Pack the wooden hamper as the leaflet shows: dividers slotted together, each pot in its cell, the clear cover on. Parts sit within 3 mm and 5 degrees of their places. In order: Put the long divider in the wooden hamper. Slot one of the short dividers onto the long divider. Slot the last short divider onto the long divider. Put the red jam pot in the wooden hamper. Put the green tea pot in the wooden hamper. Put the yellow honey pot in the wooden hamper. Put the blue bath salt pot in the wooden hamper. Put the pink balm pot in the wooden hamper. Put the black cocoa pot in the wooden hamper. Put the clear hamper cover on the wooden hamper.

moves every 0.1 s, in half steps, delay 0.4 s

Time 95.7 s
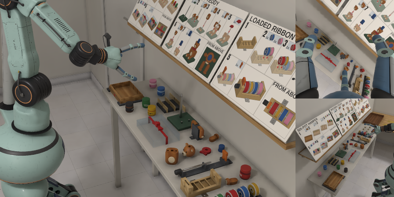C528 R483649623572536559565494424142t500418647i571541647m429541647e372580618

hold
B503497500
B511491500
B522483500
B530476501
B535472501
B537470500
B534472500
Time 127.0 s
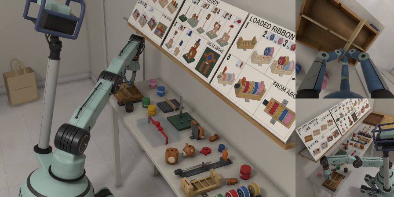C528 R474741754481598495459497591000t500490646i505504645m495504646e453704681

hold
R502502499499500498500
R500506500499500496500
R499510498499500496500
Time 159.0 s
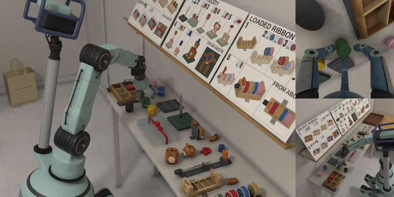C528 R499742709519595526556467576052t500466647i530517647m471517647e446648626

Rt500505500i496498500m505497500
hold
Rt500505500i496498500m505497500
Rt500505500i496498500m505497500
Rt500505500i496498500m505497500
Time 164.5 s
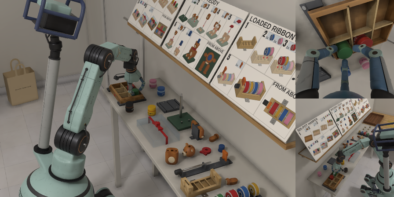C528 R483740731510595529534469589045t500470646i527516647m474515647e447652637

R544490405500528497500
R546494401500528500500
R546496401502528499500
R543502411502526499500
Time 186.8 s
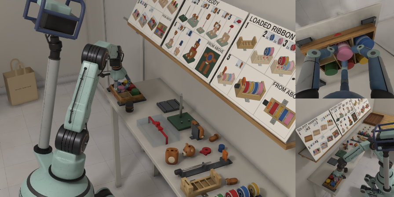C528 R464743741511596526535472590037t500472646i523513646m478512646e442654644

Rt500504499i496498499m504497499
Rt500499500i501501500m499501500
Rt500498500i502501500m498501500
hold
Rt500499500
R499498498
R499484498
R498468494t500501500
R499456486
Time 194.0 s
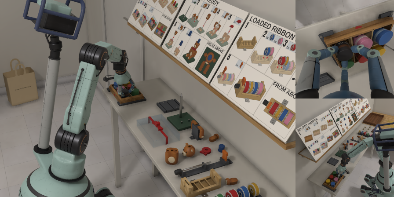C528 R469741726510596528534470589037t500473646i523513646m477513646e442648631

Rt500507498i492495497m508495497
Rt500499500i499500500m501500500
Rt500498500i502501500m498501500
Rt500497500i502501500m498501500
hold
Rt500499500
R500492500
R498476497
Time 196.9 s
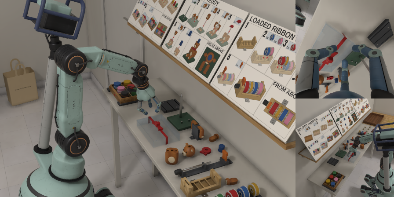C528 R506731657526595518581469550045t500469646i526515647m474515646e423639601

hold
hold
hold
R498514501t500504500i496498500m503498500
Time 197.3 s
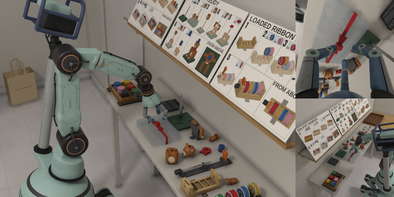C528 R513732644532594515586465538045t500469646i526515647m474515646e420639603

R497530502500502503500
R497532502t500504500i496498500m503498500
R497526502t500504500i496498500m503498500
R497514500t500504500m503498500
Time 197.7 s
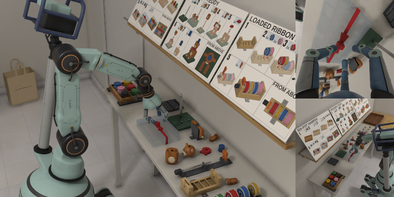C528 R514733643533593514585464538045t500469646i526515647m474515646e421639603

Rt500501500i498499499m501499500
R500500500t500505499i493496497m507496498
Rt500509497i488493495m512493495
Rt500508497m510494496
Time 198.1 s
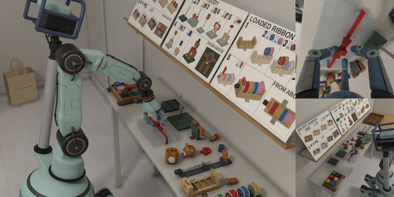C528 R513739644532594514586465537036t500474646i522513647m477513646e423639604

Rt500506498i492496497m507496497
Rt500506497i492496496m508496496
Rt500508497i491495496m510495496
R500498500498500501500
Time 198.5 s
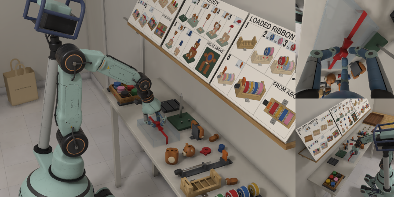C528 R513740644532594514586465537022t500480645i515509644m483510645e423639604

R500486503
R500470510501498502500i490495496
R495454524502494506500
R490446537502490509500t500506497
R485444551504486509500
R481444559503486508500
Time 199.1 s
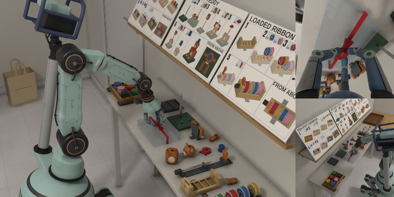C528 R513739644531594513586466537019t500482645i514508644m485508645e423639604

R478450568501488504500
R475462573500488500500
R470474577500488497500
R466484578501492494500
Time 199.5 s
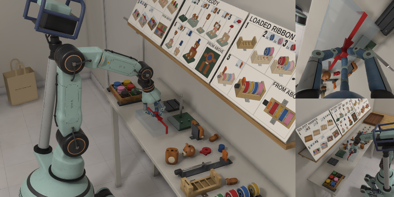C528 R511728652525595517585470543018t500482645i514508645m484508645e423639603

R465490581501494494500
R465496581499494496500
R467500579499494498500t500506498i490496494m510497495
R464502579
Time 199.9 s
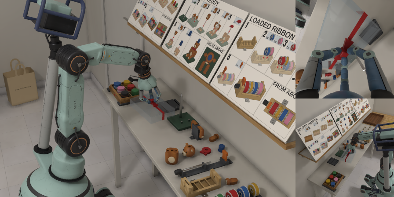C528 R505719667523596519581471550018t500482645i514508645m484508645e426639601

R462504580502498499500
R464504579
R466502578
R464502579501502502500
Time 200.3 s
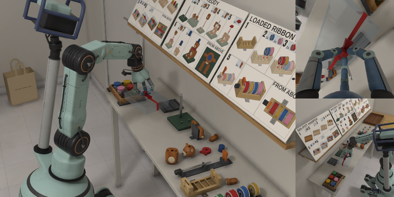C528 R497718685525595518578469554018t500482645i514508645m484508645e432640605

R465502581501504502500
R466502578503504500500i489496495
R464502579504508502500
R462504580503510500500
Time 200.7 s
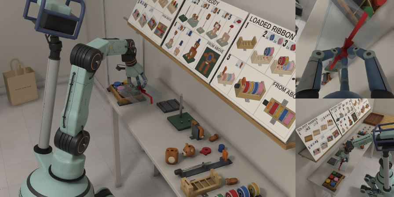C528 R489719703526595519578468554018t500482645i514508644m485508645e438642614

R464506579502512499500
R464506579500514500500
R470508570500514500500
R474512559500514497500
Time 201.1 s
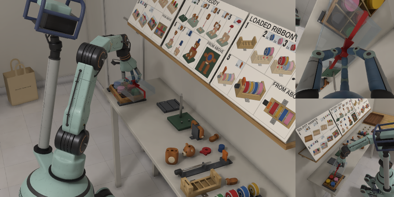C528 R481720721526595518580468550018t500482645i514508644m485508645e441646627

R479512543500510497500
R487512527499506498500i489496494
R496508511
hold
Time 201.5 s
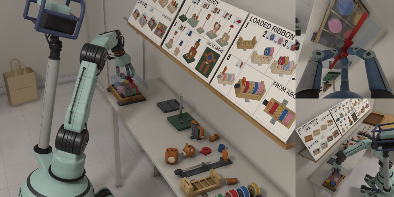C528 R474722737528595515585469542018t500482645i514508645m485508645e441653643

hold
hold
R497498500498500507500
R494496499494500512500m511497495
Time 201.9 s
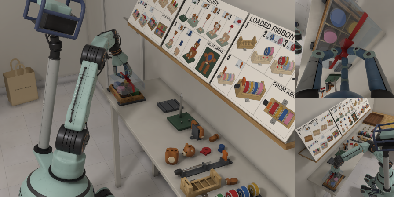C528 R471724744530595513587468537018t500482645i514508644m485509645e440658651

R497496500496500508500
hold
hold
hold
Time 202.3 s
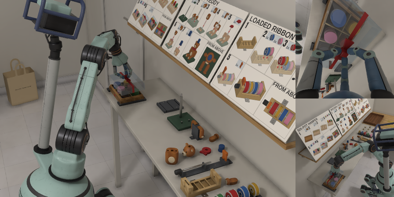C528 R470724744528595512588470538018t500482645i514508644m484509645e440658651

R500500500
R500504500i488497494
R500506500
R500508500
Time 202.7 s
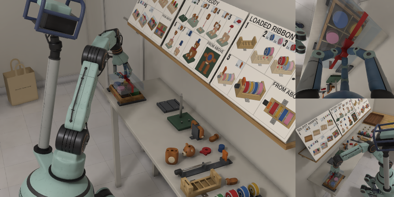C528 R470724744524596510589474538018t500482645i514508644m485509645e440659652

R500510500t500505498
R500510500
R499510498
R499510498
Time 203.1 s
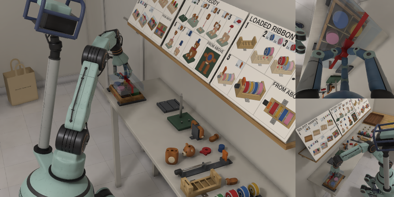C528 R470725744524596510589474538018t500482645i513508644m484509645e440659652

R500510500
R500510500
R500510500
R500510500
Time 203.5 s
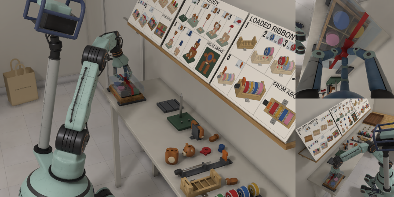C528 R470728744524596510589474538018t500482645i513508644m484509645e441659652

R500510500m511497495
R499510498
R499510498
R500510500
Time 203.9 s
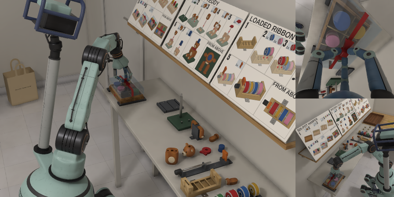C528 R470730744524596510589474538018t500482645i513508644m484509645e441659652

R500510500
hold
R500500500
hold
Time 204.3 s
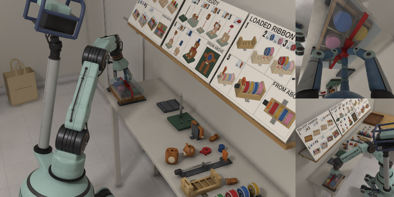C528 R470733744524596510589474538018t500482645i513508644m484509645e441659652

hold
R500500500t500502499i493498497m506498497
Rt500501500i499500500m501500500
Rt500498500i502501500m498501500
Rt500496500i503502500m497502500
Rt500495500i504502500m496502500
Ri503502500m497502500
Rt500497501i504502501m498502501
Rt500497501i504502501m498502501
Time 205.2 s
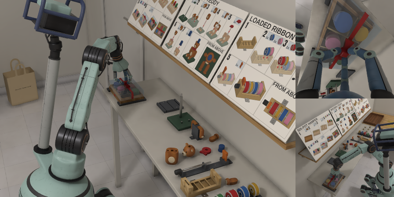C528 R470734744524596510589474538022t500481645i515509645m483509645e441659653

R500494500i504502501m498502501
R497482500t500498500i503502501m498501501
R496468498501500502500
R495456496502500503500t500499500
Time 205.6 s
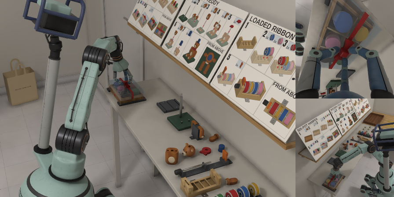C528 R470734744524596510589474538031t500476646i519511645m479512645e441660653

R489450496508498507500
R480452490515498514500i501500500m499500500
R467464482520498517500
R455478476522496516500
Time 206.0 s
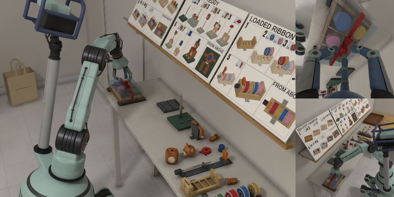C528 R469729744524597511589474538036t500474646i522513646m477513646e441659652

R452488476520496513500
R461496481515498506500
R476500488508500504500
R489500496
